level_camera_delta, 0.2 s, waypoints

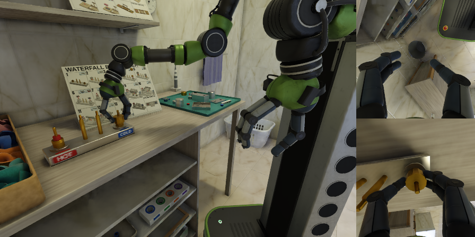R -247 239 641, 5 100 3, 70 -6 71, 32, tips 0 -25 144, 12 23 146, -12 24 146. L 168 182 309, -37 93 -1, 93 37 4, 60, tips 0 39 145, 12 -38 146, -12 -38 146. Base. Camera 314, -1 36 93, 100 2 0

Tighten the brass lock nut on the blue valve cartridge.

R498498499500541503485t500521493i500484495m500484495 L501500501500500500501t500500500i500499500m500499500 B500500500
